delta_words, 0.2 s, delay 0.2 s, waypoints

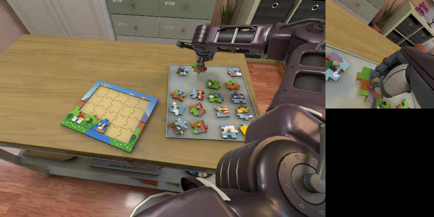R 158 453 546, 1 100 0, 46 0 89, 5, tips 13 29 104, 19 47 105, 5 46 105, -8 34 50, -18 34 45. Base. Head -34 55. Camera 533, 0 82 57, 100 0 0

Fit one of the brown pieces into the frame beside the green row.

R left 103 near 40 ccw 16 close 5t500505498i500498499m500497498r500499501l500500500 B500500500 E503499
